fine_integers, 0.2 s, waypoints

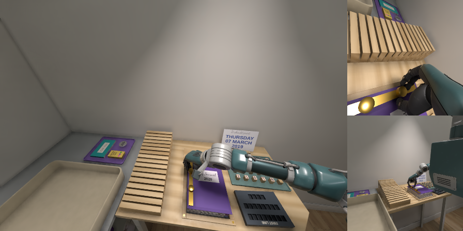R 470 -91 73, -1 -2 -100, 78 63 -2, 27, tips 15 26 124, 24 69 125, 5 67 125, -10 41 59, -22 41 52. Base. Camera 142 -4 607, 84 0 -55, 0 -100 0
46959,-9060,7275,13506,28340,-315,2724,1513,2568,12387,2450,6906,12539,537,6678,12486,-1037,4068,5899,-2188,4051,5240,0,0,0

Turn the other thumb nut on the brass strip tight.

47073,-9046,7326,8647,30199,-172,2882,1515,2489,12402,2348,6915,12536,613,6837,12513,-1037,4068,6199,-2087,3951,5839,10,15,3
